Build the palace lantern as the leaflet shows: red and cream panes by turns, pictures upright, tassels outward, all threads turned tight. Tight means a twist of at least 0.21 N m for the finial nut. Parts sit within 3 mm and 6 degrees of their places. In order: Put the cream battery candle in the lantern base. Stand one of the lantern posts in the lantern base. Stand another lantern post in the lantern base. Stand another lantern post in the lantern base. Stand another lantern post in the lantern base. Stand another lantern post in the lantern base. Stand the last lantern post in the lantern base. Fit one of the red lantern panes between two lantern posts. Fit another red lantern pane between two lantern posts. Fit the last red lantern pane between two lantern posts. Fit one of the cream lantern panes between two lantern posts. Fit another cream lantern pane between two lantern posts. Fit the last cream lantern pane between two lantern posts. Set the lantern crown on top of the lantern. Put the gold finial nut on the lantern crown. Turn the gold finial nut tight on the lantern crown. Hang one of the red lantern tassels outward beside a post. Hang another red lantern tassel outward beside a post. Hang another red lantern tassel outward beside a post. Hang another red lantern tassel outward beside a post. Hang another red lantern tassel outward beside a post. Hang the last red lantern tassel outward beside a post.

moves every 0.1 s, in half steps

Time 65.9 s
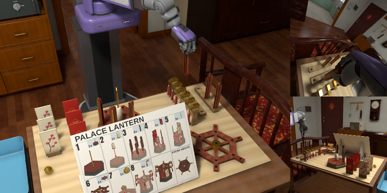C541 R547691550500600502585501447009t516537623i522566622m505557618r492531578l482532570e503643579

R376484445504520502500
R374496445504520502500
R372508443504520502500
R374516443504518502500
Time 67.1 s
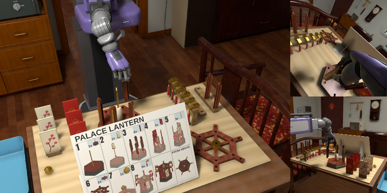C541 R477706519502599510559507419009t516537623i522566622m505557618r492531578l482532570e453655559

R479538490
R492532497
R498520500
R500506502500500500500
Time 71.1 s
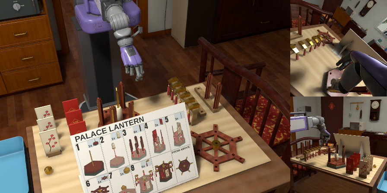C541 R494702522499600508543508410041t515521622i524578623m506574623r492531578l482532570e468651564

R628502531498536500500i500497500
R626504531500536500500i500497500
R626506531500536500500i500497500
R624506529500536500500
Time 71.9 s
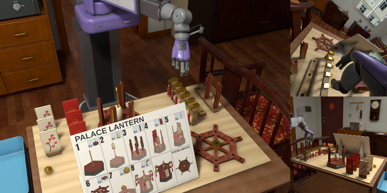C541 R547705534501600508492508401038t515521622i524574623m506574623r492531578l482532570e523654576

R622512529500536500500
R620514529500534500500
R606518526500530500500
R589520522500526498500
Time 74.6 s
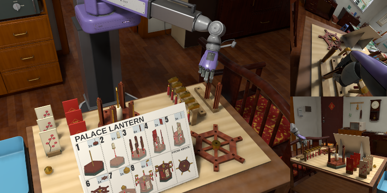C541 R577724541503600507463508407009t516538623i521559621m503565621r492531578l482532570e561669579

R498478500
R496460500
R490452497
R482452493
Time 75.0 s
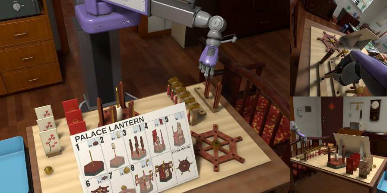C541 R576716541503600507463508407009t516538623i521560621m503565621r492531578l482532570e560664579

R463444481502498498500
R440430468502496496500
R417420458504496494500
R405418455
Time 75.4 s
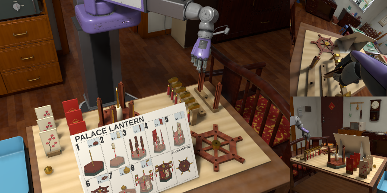C541 R566704535505599509466511407009t516538623i521560621m503565621r492531578l482532570e549652573

R393424452504498496500
R389434454504498498500
R381444453504496500500
R379454451504494506500
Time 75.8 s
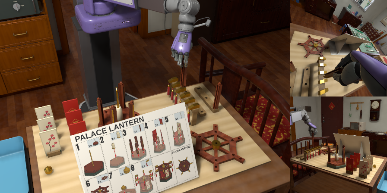C541 R543690525507599513468514406009t516538623i521560621m503565621r492531578l482532570e528640565

R377468451503492512500
R375478449501486518500
R373488453499480518500
R371496459497476516500
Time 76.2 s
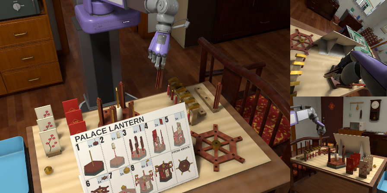C541 R518686515496599514476513404009t516538623i521560621m503565621r492531578l482532570e509636556

R368508466497474510500
R366520474498474506500
R369530483498474500500
R370538491498472496500
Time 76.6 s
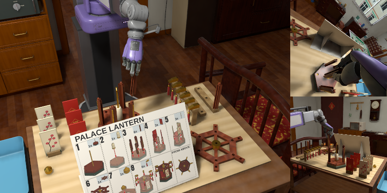C541 R488691509489599511496511401009t516538623i521560621m503565621r492531578l482532570e484640554

R370548497501474492500
R375556503503476488500
R389558506503478488500
R409554509503482488500
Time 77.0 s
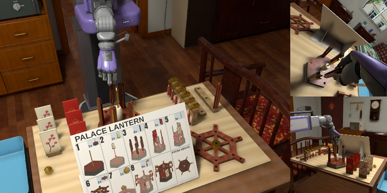C541 R464702509495599511514512402009t516538623i521560621m503565621r492531578l482532570e457649555

R433546509505488490500
R453540509504492494500
R476534504
R492530503
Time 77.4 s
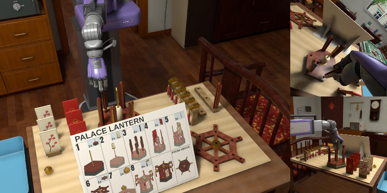C541 R456710511499599514520514403009t516538623i521560621m503565621r492531578l482532570e446657555

R500518502
hold
hold
R500498500
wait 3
R500500502
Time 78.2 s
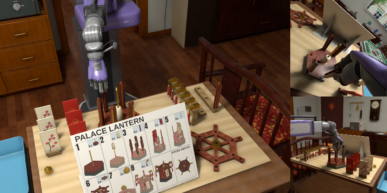C541 R456712510498599514520514403009t516538623i521560621m503565621r492531578l482532570e446659555

hold
hold
hold
R500498500500498498500
R500500500500494498500
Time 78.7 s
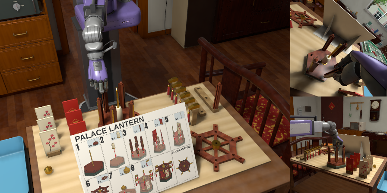C541 R456712510499599514521514403009t516538623i521560621m503565621r492531578l482532570e446659555

R500504502500492498500
R498508502
R498510502
R500510500
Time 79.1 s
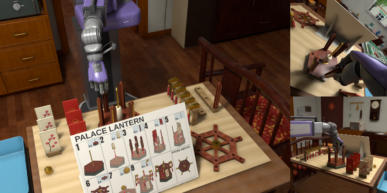C541 R456715511499599514524514404009t516538623i521560621m503565621r492531578l482532570e445660555

R500510500
R500510502
R498510502
R500508502
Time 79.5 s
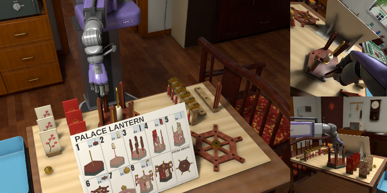C541 R456717511499599514524514404009t516538623i521560621m503565621r492531578l482532570e445662555

R500504500
hold
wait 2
R498498502t499504498i500496499m500495498
Rt500501500i500499500m500499500
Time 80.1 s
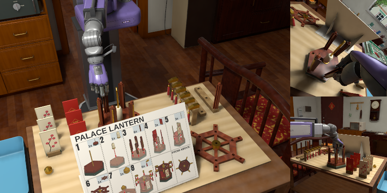C541 R456717511499599514524514404009t516538623i521560621m503565621r492531578l482532570e445663555

Rt500499500i500501500m500501500
hold
Rt500500499i500502500m500502500
R500494500
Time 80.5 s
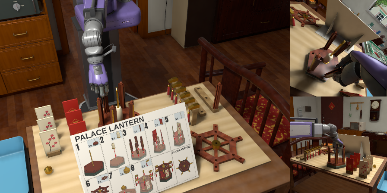C541 R456717511499599514524514404013t516536624i521561621m503567621r492531578l482532570e445663555

R500480500t500496499i500504500m500504500
R500462502t500491499i501511501m501509500
R498446502t499485499i501516501m502513501
R500438502i502513501m502510501
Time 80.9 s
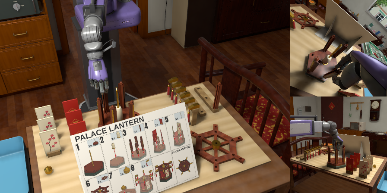C541 R456710511499599514524514404030t516529622i522571622m504575622r492531578l482532570e445657555

R510446501500498500500m502505501
R526458504498494500500m502500501
R556464506498488500500i500499500m501498500
R583464510498482500500m501497500
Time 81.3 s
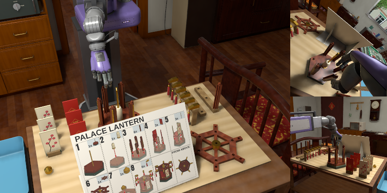C541 R462701511498599513528513405043t515521622i523578623m506580623r492531578l482532570e449650555

R610468510496478498500i500498500m500497500
R621472513496476498500i500497500m500497500
R625478513496474498500m500497500
R625484513496474498500
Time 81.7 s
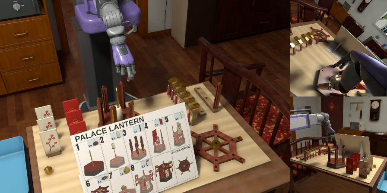C541 R483696513497599510541511409040t515521622i523575623m506576623r492531578l482532570e466645556

R627490513496474498500m500498500
R629492513496474496500
R627498513496474496500
R627502513496474496500
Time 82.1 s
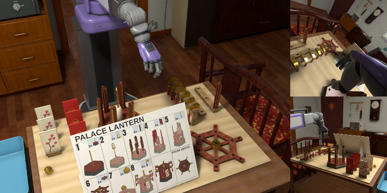C541 R512694516496600506559508420039t515521622i523574623m506574623r492531578l482532570e485645556

R625508513496474496500
R625510513498474496500
R625514513498474496500
R625518513496474496500
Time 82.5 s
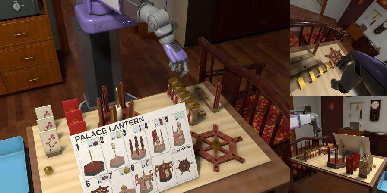C541 R539696518496600504573506432039t515521622i523574623m506574623r492531578l482532570e505647554

R623526513496474496500
R621530513496474494500
R622534511496474494500
R616540510498476494500
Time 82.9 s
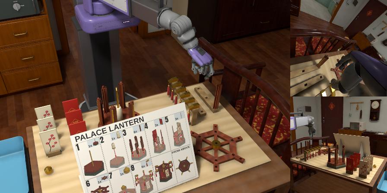C541 R565702521498600501584502446038t515521622i523574623m506574623r492531578l482532570e524652552

R602542509498480496500
R582542508498482496500
R550538506
R520540503
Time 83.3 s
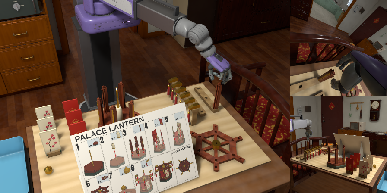C541 R582711522499600500590501457038t515521622i523574623m506574623r492531578l482532570e539660550

R504546502500498498500
R498552500
R498546498
R498534500
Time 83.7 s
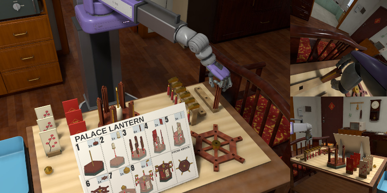C541 R583721522500600501591500458038t515521622i523574623m506574623r492531578l482532570e539669549

R498518502
hold
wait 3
R496496502
R494496502
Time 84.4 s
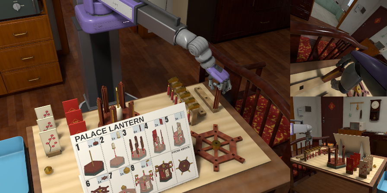C541 R583724523500600500591500458038t515521622i523574623m506574623r492531578l482532570e539671549

hold
hold
hold
Rt501510500i499497500m498497501
Ri499492499m498492498
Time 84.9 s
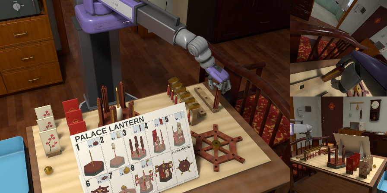C541 R583723523500600500591500458037t515522622i523574623m506574623r492531578l482532570e539671549

Rt501510500
Rt501511500i500492499m499492498
Rt501511499i500492498m500493497
Rt501511498i500492498m500493497
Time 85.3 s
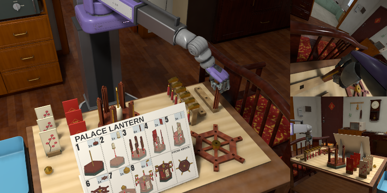C541 R583723523500600500591500458014t516535622i523565621m504563620r492531578l482532570e539671549

Rt502514497m500493497
Rt502515495i499493498m500493497
Rt502515495m500494497
Rt501515495m501493497
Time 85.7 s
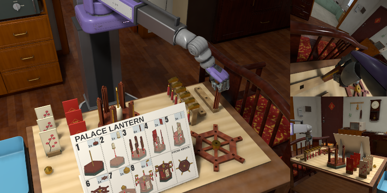C541 R583723523500600501591500458010t516538622i523566622m504558618r492531578l482532570e539671549

Rt500515495i499491498
hold
R498494500
R498478500
R498458500
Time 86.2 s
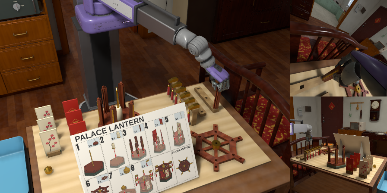C541 R583722522500600501591500458009t516538623i523566622m505558618r492531578l482532570e539670549

R492446499498504500500
R482444499500508500500
R460432495500518500500
R437418489502528500500
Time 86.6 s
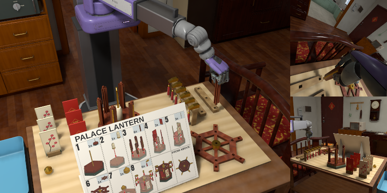C541 R579710522500600500588500452009t516537623i523566622m505557618r492531578l482532570e536660551

R415410486502540500500
R401410483502548500500
R389420482504552500500
R383432480504554500500
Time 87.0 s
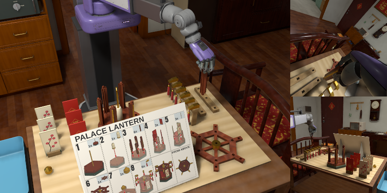C541 R563695519501600502572501430009t516537623i523566622m505557618r492531578l482532570e522645555

R377448477504558500500
R373460477504560500500
R369478477504562500500
R365494476502564500500
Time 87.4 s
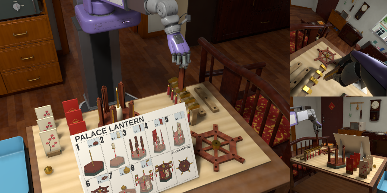C541 R535685514503600505533503406009t516537623i523566622m505557618r492531578l482532570e507638557

R367514476502562500500
R373530477502560500500
R377548477504560500500
R383562480502558500500
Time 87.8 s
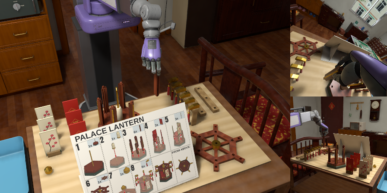C541 R513689509506600505495505400009t516537623i523566622m505557618r492531578l482532570e494642557

R397570483502550500500
R411574486502540500500
R437566489500528500500
R458556493500520500500
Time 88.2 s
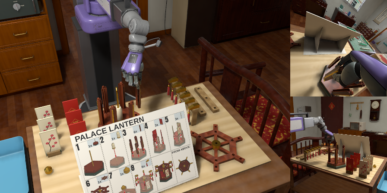C541 R493703506509600504464507407009t516537623i523566622m505557618r492531578l482532570e484654554

R480544499
R492536499500504502500
R498520502
hold
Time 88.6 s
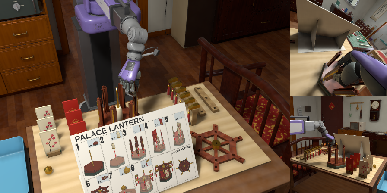C541 R490712505509600503458507410009t516537623i523566622m505557618r492531578l482532570e484660554

hold
hold
R498498500500498500500
R498500502502494502500
R500502502502492502500
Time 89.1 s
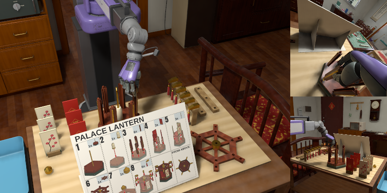C541 R490712505509600503458506409009t516537623i523566622m505557618r492531578l482532570e484660554

R500502502502492502500
R500504502502494502500
R498506502
R498510502
